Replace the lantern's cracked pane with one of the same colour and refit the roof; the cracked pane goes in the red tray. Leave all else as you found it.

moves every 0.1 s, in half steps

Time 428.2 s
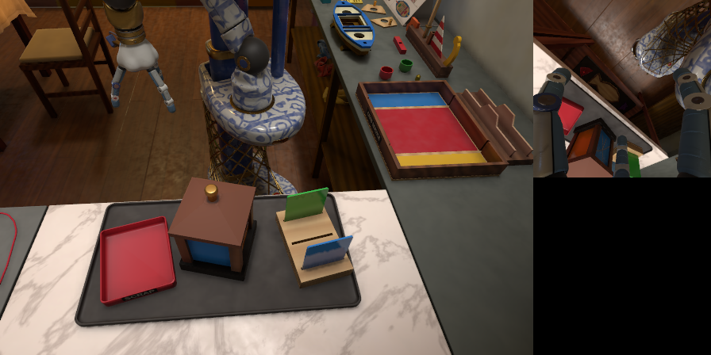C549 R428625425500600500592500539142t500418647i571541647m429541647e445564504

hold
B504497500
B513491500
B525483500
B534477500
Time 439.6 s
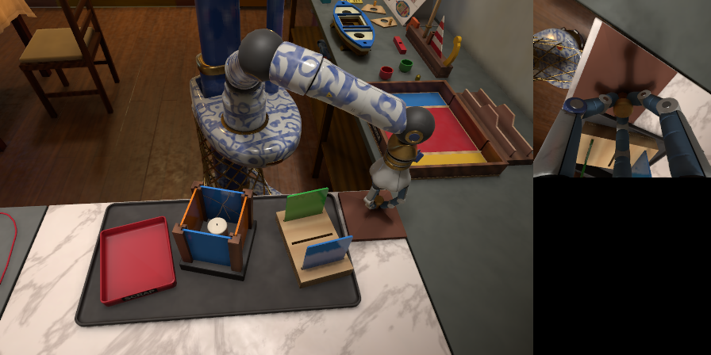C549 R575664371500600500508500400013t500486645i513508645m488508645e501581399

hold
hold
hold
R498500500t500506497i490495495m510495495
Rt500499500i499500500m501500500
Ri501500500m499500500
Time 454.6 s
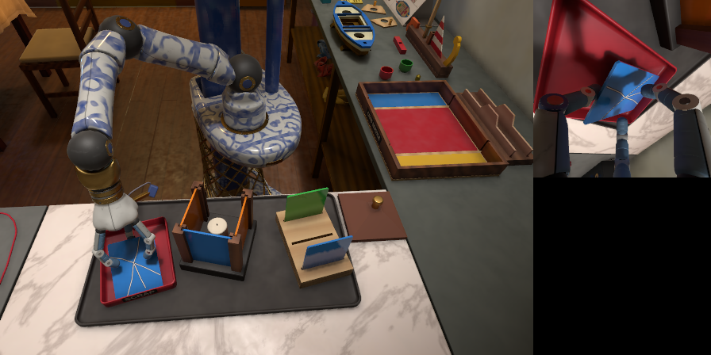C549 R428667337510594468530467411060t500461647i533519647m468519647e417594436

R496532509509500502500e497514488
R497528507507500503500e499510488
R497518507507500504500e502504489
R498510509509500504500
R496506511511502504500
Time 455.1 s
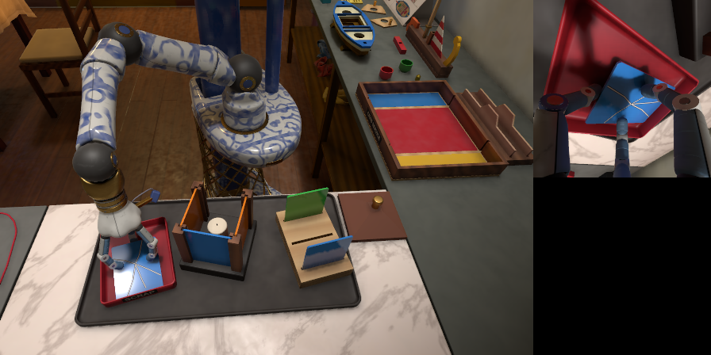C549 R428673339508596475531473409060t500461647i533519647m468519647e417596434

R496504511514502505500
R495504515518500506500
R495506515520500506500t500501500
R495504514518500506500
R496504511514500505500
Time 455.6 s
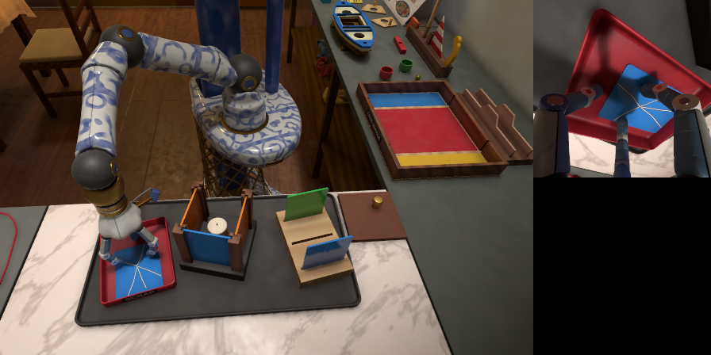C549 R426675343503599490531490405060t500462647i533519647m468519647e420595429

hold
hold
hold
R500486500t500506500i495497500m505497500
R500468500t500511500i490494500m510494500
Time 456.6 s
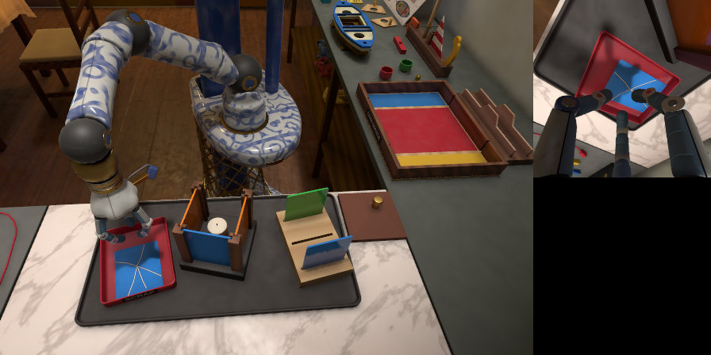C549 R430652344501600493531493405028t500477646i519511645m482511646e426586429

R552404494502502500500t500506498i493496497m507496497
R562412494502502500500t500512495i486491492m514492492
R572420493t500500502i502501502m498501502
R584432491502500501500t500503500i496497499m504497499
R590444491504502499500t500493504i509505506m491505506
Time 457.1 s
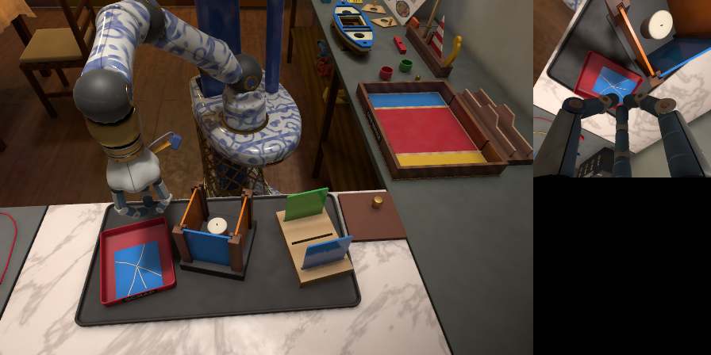C549 R446631342501600494530494405007t500487644i509505643m491505643e438576425

R598456489
R604466490502500500500
R606480490m497502501
R608490489502502500500
R608498489502502500500
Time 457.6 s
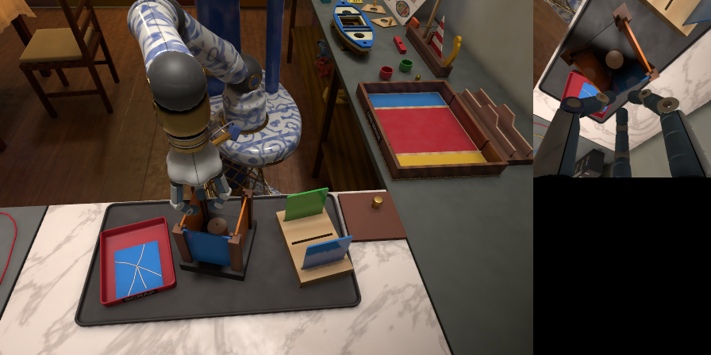C549 R476621339501600497529497404020t500482646i516509647m484509647e451573417

R608506489
R606514490500500500500
R604520490502502500500
R604524490
R604528488
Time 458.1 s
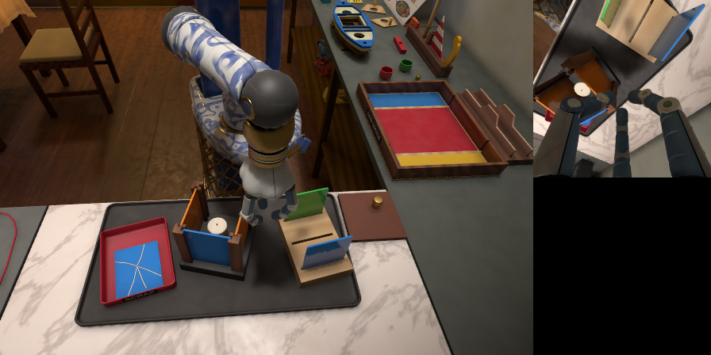C549 R506625336500600499527499404021t500482646i516509647m484509647e465575406

R602532488500500500500
R603536490502500500500
R595538492
R582536491500502500500
R560528494
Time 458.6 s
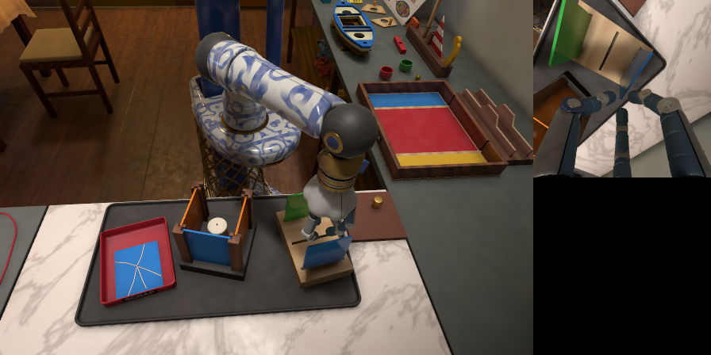C549 R530634333499600500527500404021t500482646i516509647m484509647e482583396

R536518496
R514508499
hold
R500498500
hold
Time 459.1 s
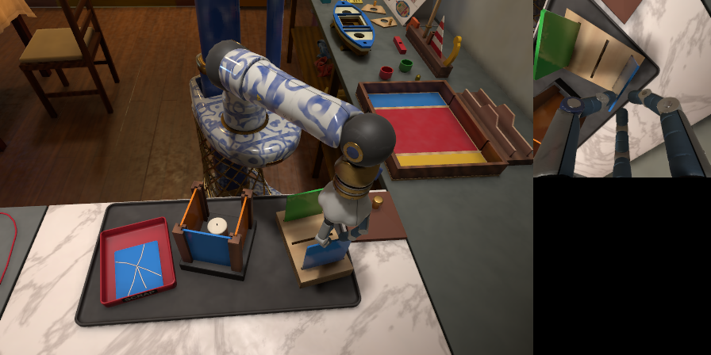C549 R537638333499600500527500404021t500482646i516509647m484509647e485585394

R500500500
R500508500
R500516500
R500526498
R500532498
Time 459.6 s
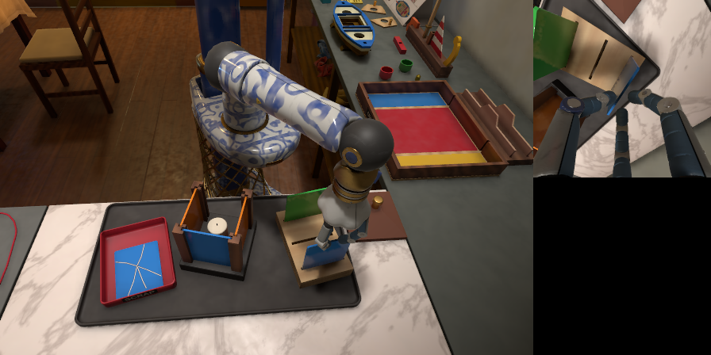C549 R537641332499600500526500404021t500482646i516509647m484509647e484586394

R500534498
R500534500
R500528500
R500520498500500498500
R500512498
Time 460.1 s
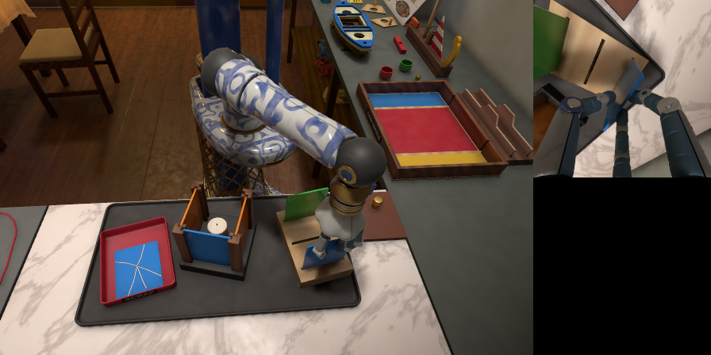C549 R537649332500600500527500404021t500482646i516509647m484509647e482588393

hold
hold
hold
Rt500504500i495498500m504498500
hold
Rt500504500i495498500m504498500
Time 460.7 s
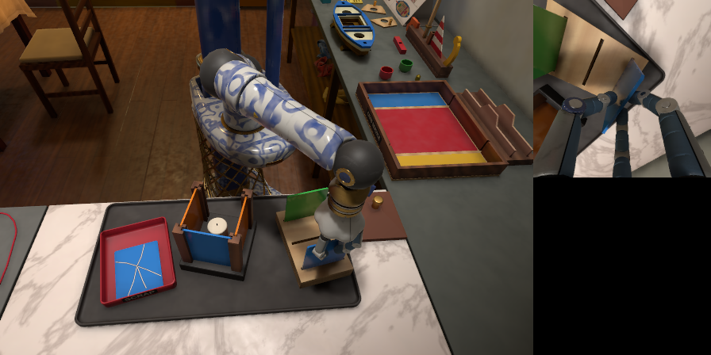C549 R537650332500600500527500404015t500484646i513508647m486508647e482588392

Rt500504500i495497500m505497500
Rt500504500i495497500
Rt500504500i495497500m505497500
Rt500499500i495497499m505497499
Rt500499500i499499499m506497499
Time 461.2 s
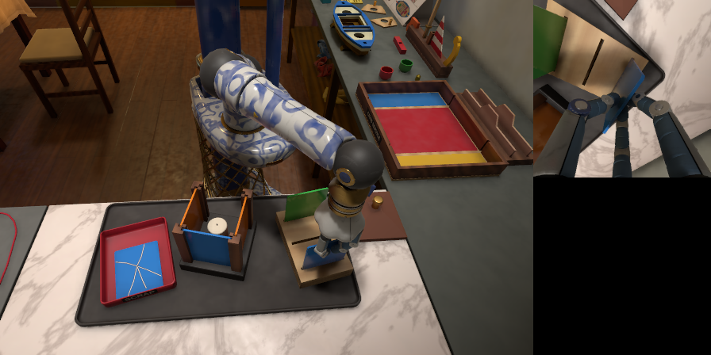C549 R537649332500600500527500404006t500487647i508505648m491505647e482588392

Rt500502499i497498498m502498498
Rt500509496i491494494m508495494
Rt500515493i483490489m515491489
Rt500517491i479488485m520488486
R500492502
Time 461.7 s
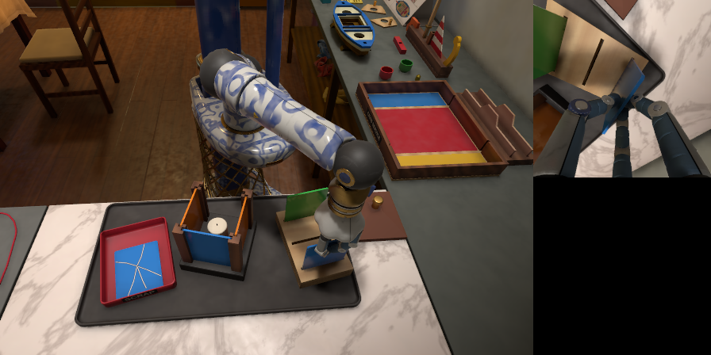C549 R537650332500600500527500404000t500489646i505504646m494504646e482588392

R500480502i481488486
R500466500m518489487
R500452500
R495438503500502500500
R487424507498506500500
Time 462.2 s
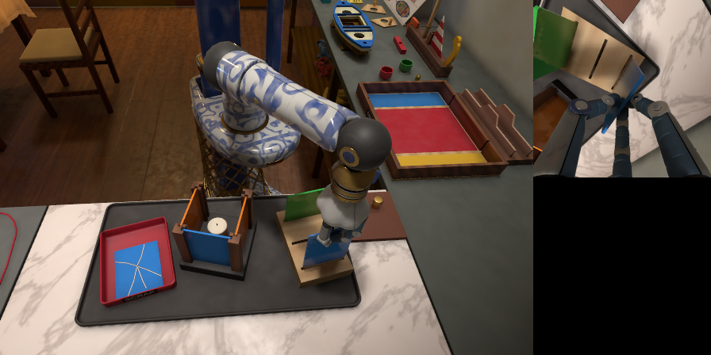C549 R536637332500600499525499403000t500489646i506504646m494504646e484585394

R477414516494512501500
R464410523492514500500
R452412530494516499500
R443420536494516499500
R435432540494516501500
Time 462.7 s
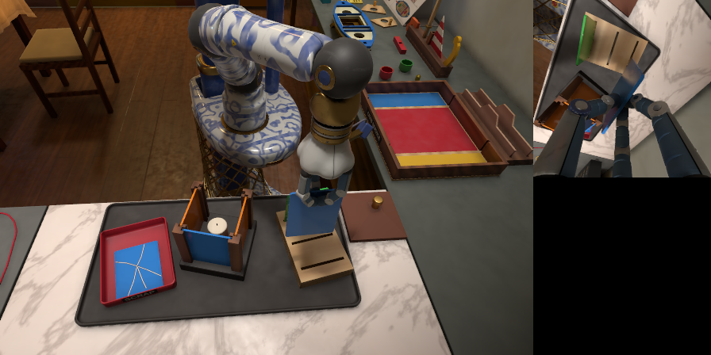C549 R524615340500600492512492401000t500489646i506504646m494504646e477573405

R427440546494516501500e454446574
R419450548494516499500e453446587
R415460551492516500500e454452593
R414472553494516499500
R412482553494516499500i480489485
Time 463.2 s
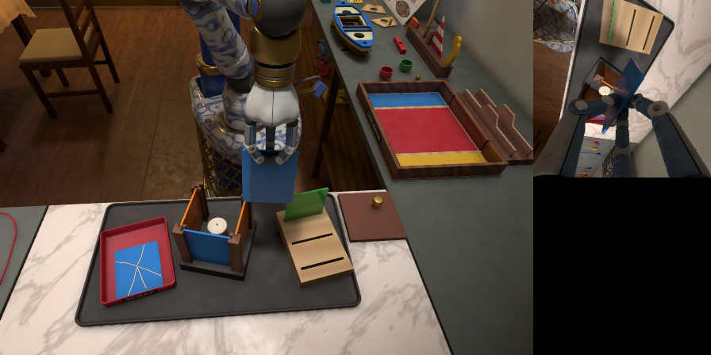C549 R502604353499599485497485401000t500489646i506504646m494504646e464559429

R410492554494516501500
R410502556494516501500
R419510550494516501500t500516491i481488486e470492583
R435518540496512501500
R454522525498508500500
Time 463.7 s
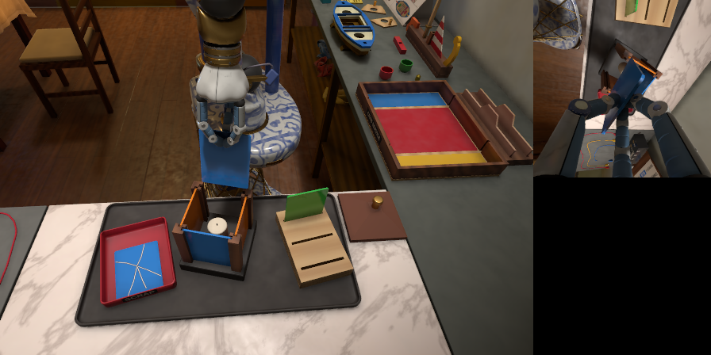C549 R481606366496598479484479404000t500489646i505504646m494504646e456555453

R476520514
R493514506500502500500
hold
R500500500
hold
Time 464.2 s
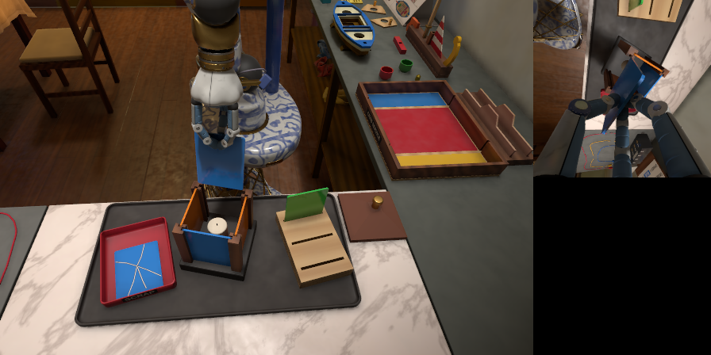C549 R479609367496598479483478404000t500489646i505504646m494504646e454555456

hold
R500500500498500499500
R502502501
R501506504498500499500
R501510504498500500500
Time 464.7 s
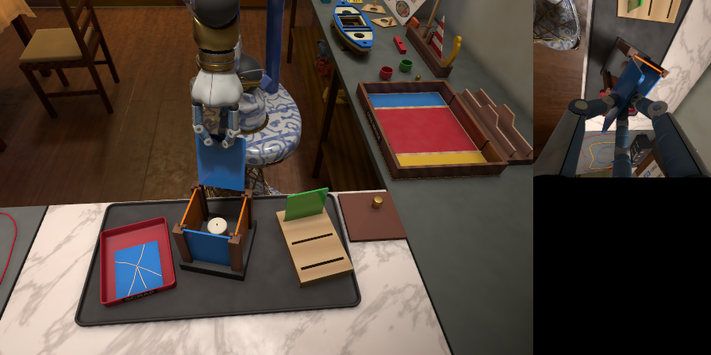C549 R480610367497597477482477404000t500489646i505504646m494504646e453556457

R500512502
R500512502
R500512502
R500510500
R500506500
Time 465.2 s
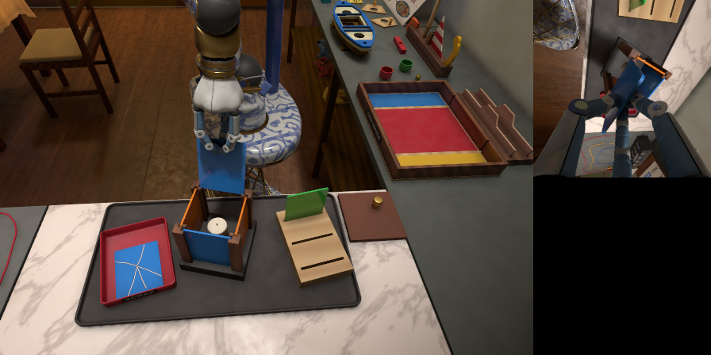C549 R480613367496597477483477404000t500489646i505504646m494504646e453556458

hold
hold
hold
R498500492506500499500
R497502486514500497500
R497504478518500496500
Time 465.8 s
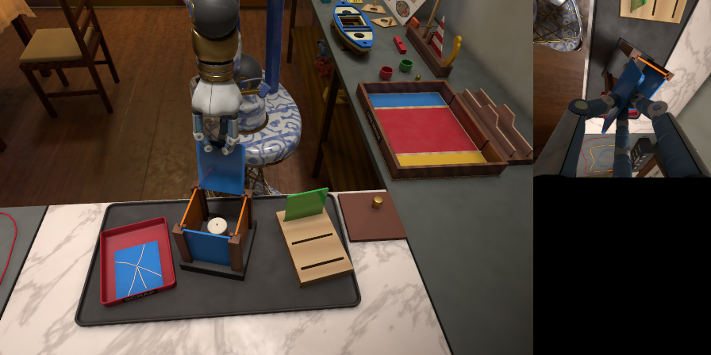C549 R480614366497598482482482403000t500489646i505504646m494504646e454556454

R496504474522500497500
R496504474522498497500
R496510474522498497500
R496526484514500497500
R499544494
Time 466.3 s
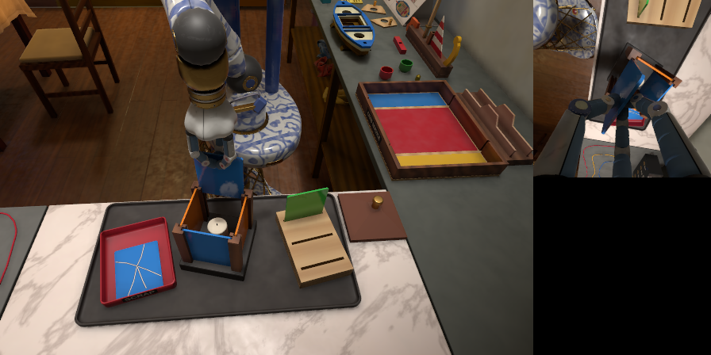C549 R479618360501600500483500402000t500489646i505504646m494504646e454560438

R500552502
R500556502500500500500
R500556500
R500556500
R500554502
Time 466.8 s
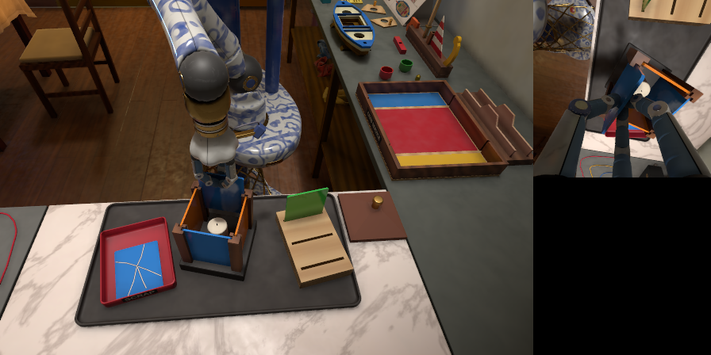C549 R479633361501600501483501402000t500489646i505504646m494504646e451562436

R500552502
R500540502
R500526500
R500516500
R500512500
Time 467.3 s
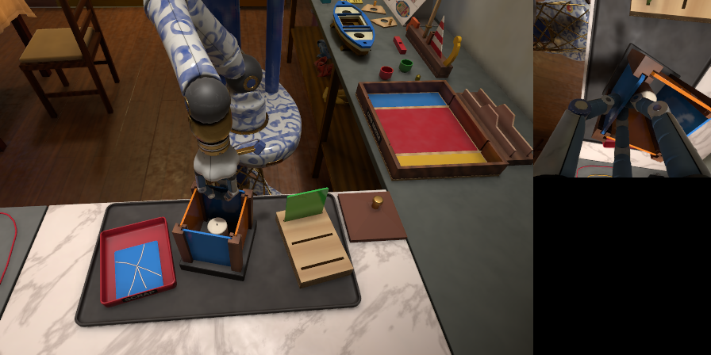C549 R479643361501600501483501402000t500489646i505504646m494504646e449563434

R500506500
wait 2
Rt500512494i485491490m514492491
Rt500504498i495497497m505497497
Rt500499500i501500500m499500500
Rt500499500i501500500m499500500
Rt500498500i501501500m499501500
Rt500498499i502501499m498501499
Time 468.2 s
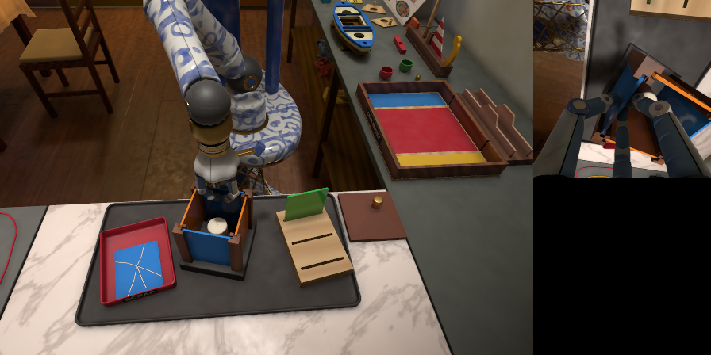C549 R479644361501600500483501402005t500486647i507505647m493505646e449564434

Rt500495499i507503499m493503499
Rt500489500i512506500m488506500
Rt500488501i515507501m486507501
Rt500492500i511506501
Rt500497500
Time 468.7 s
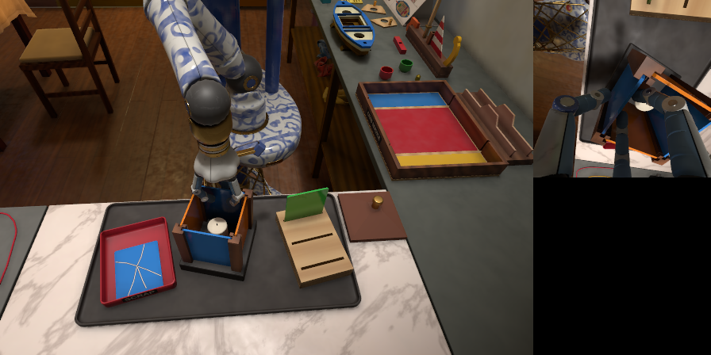C549 R479644361501600500483501402034t500474646i522512647m479512646e449564434

Ri502501500
R500498500
R500488500
R500474500
R500454500
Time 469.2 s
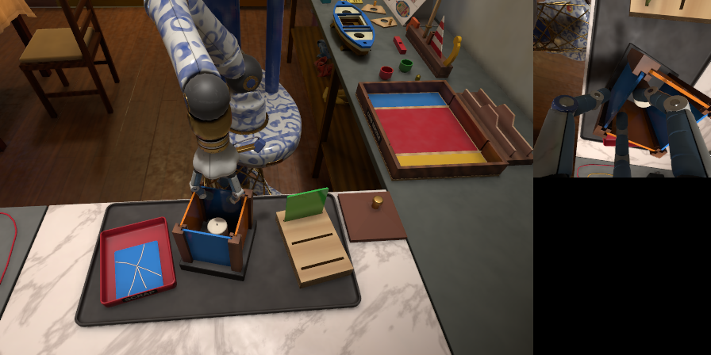C549 R479641361501600500482500402036t500474647i523513647m477513646e449563435

R506440501
R534442504500498500500
R563454508500496502500
R589472510500494502500
R599488510500492500500
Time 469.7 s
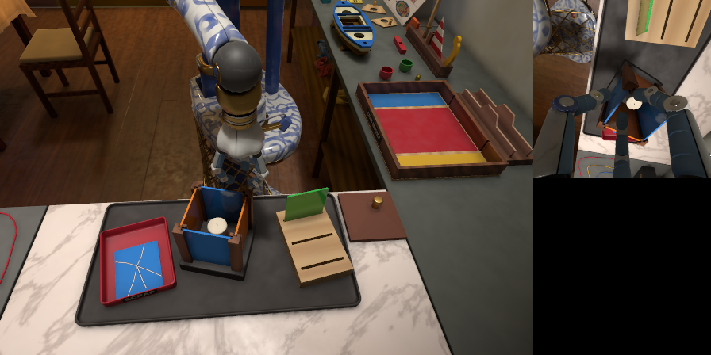C549 R494628362500600500486500401036t500474647i523513647m477513646e457559436

R603500511501492498500
R604506513500492498500
R602512513500492500500
R602516513500492500500
R601518509500494498500
